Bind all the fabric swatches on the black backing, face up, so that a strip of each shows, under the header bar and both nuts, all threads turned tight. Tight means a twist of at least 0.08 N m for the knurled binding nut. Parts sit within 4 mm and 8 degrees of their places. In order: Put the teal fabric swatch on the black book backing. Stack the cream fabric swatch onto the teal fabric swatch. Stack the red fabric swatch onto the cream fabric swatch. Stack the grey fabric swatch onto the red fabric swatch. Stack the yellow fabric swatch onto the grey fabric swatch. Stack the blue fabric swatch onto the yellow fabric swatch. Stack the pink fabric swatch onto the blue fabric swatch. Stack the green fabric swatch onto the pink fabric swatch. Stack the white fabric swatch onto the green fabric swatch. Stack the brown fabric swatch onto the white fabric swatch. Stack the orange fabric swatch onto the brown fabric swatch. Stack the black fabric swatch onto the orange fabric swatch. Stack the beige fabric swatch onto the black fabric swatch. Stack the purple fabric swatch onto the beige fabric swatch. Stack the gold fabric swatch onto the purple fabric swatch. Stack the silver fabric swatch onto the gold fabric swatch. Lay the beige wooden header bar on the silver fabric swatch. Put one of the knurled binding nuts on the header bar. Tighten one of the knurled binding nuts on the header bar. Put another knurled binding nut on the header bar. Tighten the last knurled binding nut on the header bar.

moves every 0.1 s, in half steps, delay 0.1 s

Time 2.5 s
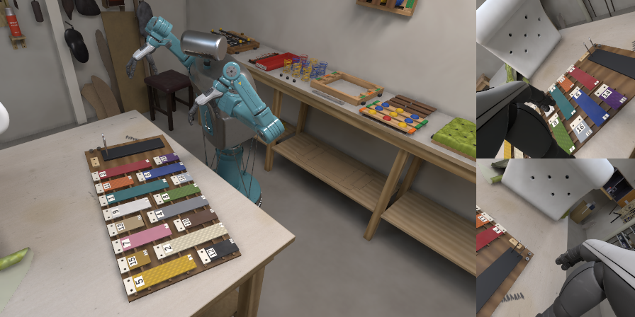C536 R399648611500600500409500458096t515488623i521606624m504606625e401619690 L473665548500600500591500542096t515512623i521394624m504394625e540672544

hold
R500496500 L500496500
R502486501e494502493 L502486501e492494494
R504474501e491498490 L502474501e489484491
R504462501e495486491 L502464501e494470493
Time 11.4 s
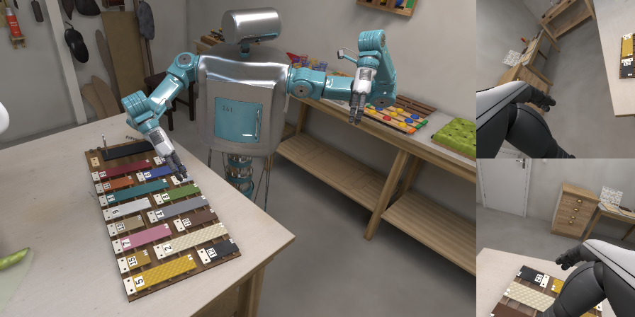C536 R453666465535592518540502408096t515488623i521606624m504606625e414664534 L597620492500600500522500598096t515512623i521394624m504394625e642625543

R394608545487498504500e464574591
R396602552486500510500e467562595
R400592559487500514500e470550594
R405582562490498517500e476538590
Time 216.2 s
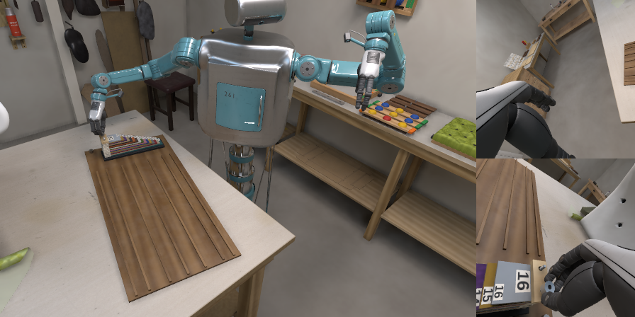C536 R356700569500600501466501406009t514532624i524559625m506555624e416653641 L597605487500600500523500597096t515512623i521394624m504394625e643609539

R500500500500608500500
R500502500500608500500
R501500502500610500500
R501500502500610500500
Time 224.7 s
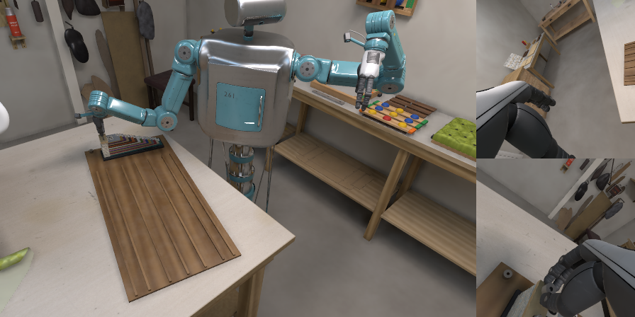C536 R356701570499600499472501596011t515530624i524557625m507557625e427680569 L597605487500600500523500597096t515512623i521394624m504394625e643609539

R503500495502512499500
hold
hold
Rt500505499i499498499m499496499e505496488
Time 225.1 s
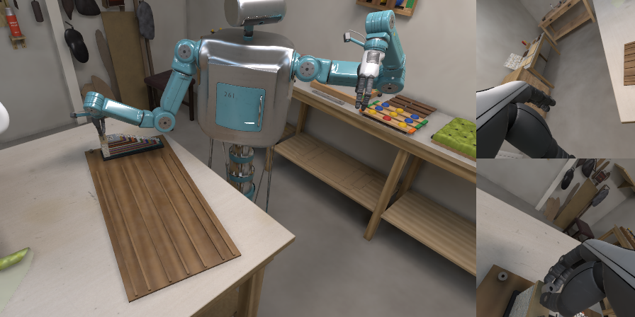C536 R356701570499600500478500597011t516531624i524557626m507557625e426679567 L597605487500600500523500597096t515512623i521394624m504394625e643609539

R501500496499496498500t500501500i500499500m500499500
R501500496499494498500t500499500i500501500m500501500
R501498498499490498500t500498500i500501500m500501499
R501492498500478500500t500497500i500502500m500502500
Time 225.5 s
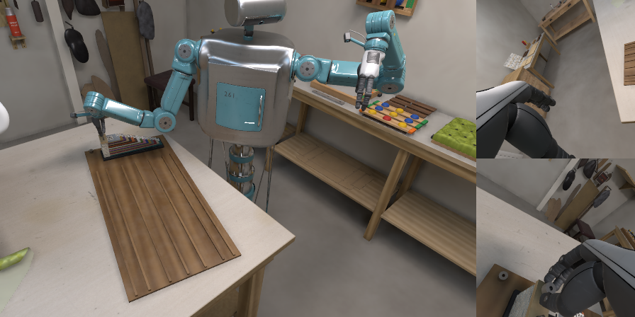C536 R356700570500600500473500596015t515529624i524560626m507559626e427679566 L597605487500600500523500597096t515512623i521394624m504394625e643609539

R501486498500464500500t500497500i500502500m500502500
R499490498500442500500t500496500i500508499m500509499
R499496498500422500500t500498500i499508499m500508499
R500500500500406500500t499500500i500505499m500505499
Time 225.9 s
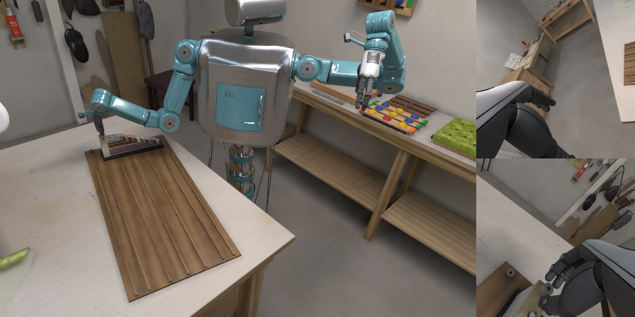C536 R356699569500600500439500579026t515526624i524566625m507566625e432683574 L597605486500600500523500597096t515512623i521394624m504394625e643609539

R500500500500398500500t500501500i500501500m500501500
R498500501500394500500
R498500501500394500500
R498500501500394500500
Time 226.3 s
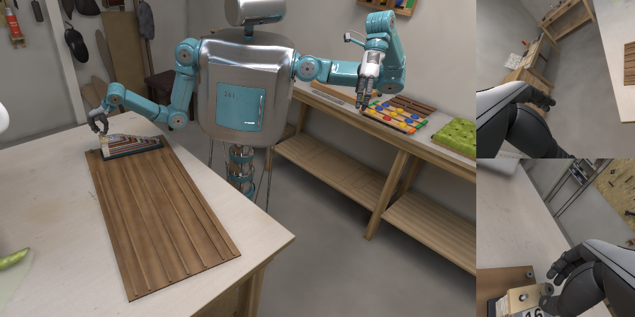C536 R356699569500600501401500514026t515527624i524568625m507567625e437686593 L597605487500600500523500597096t515512623i521394624m504394625e643609539

R500498500498394499500
R500500500498394499500
R498500501498394499500
R499500502498392499500
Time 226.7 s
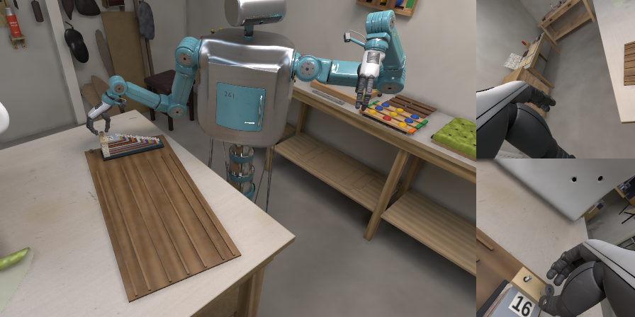C536 R356699569500600501419500441026t515527624i524568625m507567625e432681613 L597605487500600500523500597096t515512623i521394624m504394625e643609539

R499500502499392498500
R498500501499394498500e430450539
R500498500498394499500
R500498500498394499500
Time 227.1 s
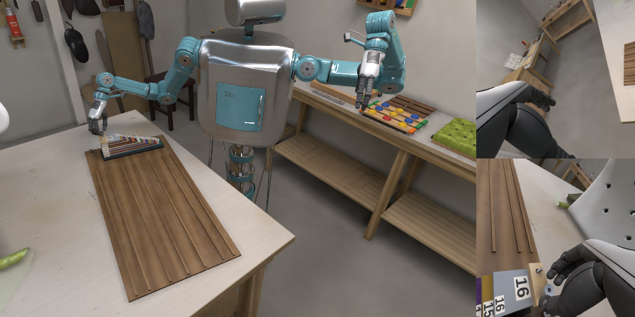C536 R356699569500600500495500400026t515527624i524568625m507567625e418671622 L597605487500600500523500597096t515512623i521394624m504394625e643609539

R500500500500394500500
R499498498500394500500
R499498498498394501500e415420485
R500498500498400501500e417408486
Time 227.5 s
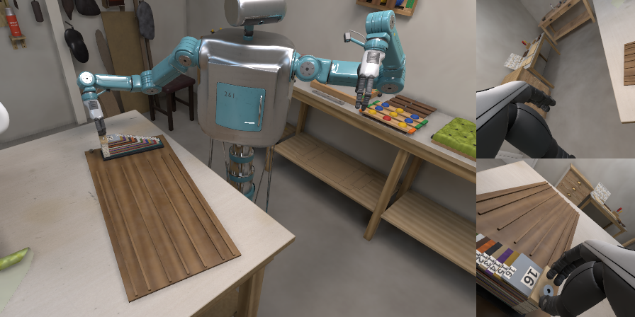C536 R356699569500600500559500419026t515527624i524568625m507567625e400657619 L597605487500600500523500597096t515512623i521394624m504394625e643609539

R501502502500410500500e431414478
R500508500500432500500
R498514501500454500500e472464475
R498510501500476500500e486478487
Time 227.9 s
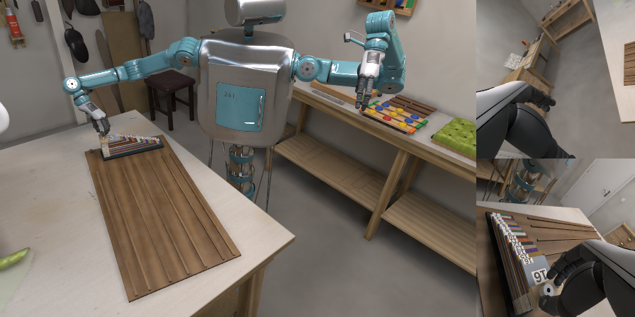C536 R356700569500600500591500459026t515527624i524568625m507567625e389643614 L597605486500600500523500597096t515512623i521394624m504394625e643609539

hold
hold
R500500500500504500500t500502500i500498500m500498500
R498500501500506500500t500504500i500496500m500496500
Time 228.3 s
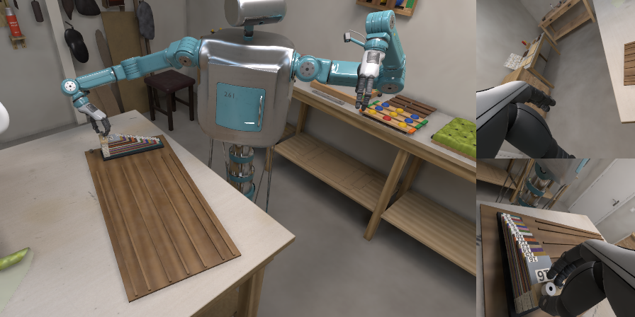C536 R356701569500600500592500461024t515528624i524566625m507566625e388642614 L597605487500600500523500597096t515512623i521394624m504394625e643609539

R498500501500508500500t500504500i500496500m500496500
R500500500500508500500t500504500i500495500m500496500
R501500502500508500500t500503500i500495500m500496500
R501500502500506500500t500501500i500495500m500496500
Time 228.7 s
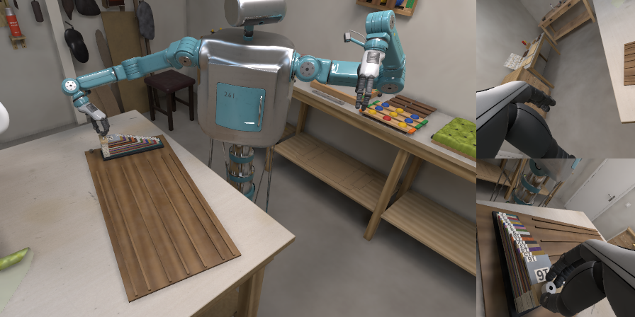C536 R356700570500600500590500457015t515531624i524561625m507562625e389643615 L597605487500600500523500597096t515512623i521394624m504394625e643609539

R500500500500506500500t500498500i500495500m500496500
R500500500500510500500i500499500m500495500
R500500500500528500500t500503500i499499500m499500500
R500502500500548500500t501507499i499497499m499499499
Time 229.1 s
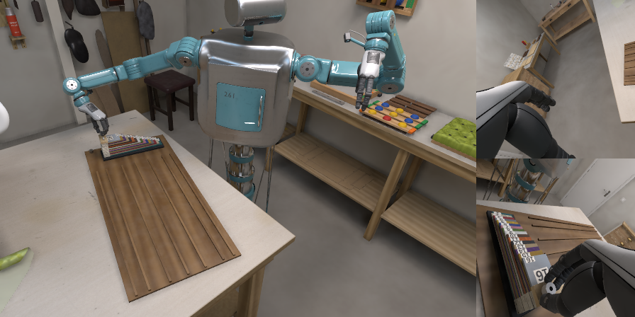C536 R356700569500600500585500447014t515530624i524559626m507559626e391644617 L597605486500600500523500597096t515512623i521394624m504394625e643609539

R500502500500574500500t501510497i499495498m500497498
R500502500500596500500t501506499i500497499m500498499
R500500500501608502500t501506499m500497499
R500500500500610500500t502507498e580538561
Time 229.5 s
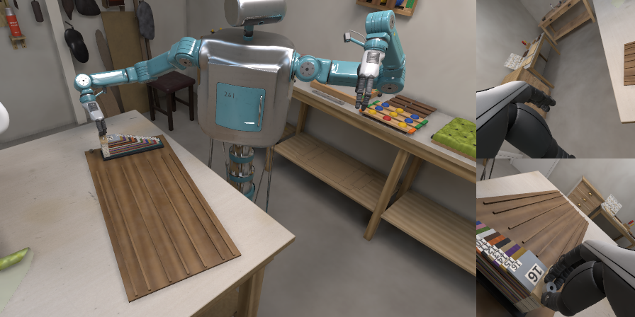C536 R356701570500600501536501407011t514532624i524558625m506559625e403653628 L597605487500600500523500597096t515512623i521394624m504394625e643609539

R500500500498610501500i499497499
R500500500498608501500t502508497i499496498m500496498
R499500498500608500500e569540518
R499500498499610498500i499495498
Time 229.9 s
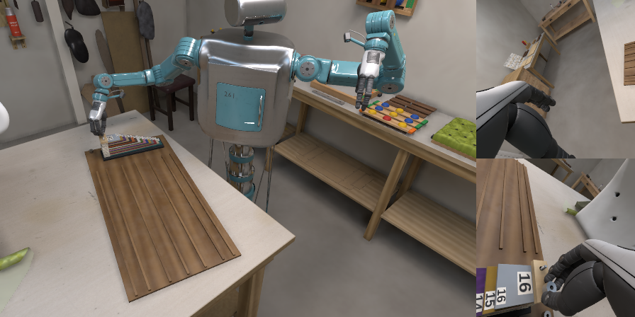C536 R356701570500600501459501409010t515533624i524558625m506559625e418660637 L597605487500600500523500597096t515512623i521394624m504394625e643609539

R499500498498610501500e554558472
R500500500498610501500
R498498501500610500500
R498500501502610499500
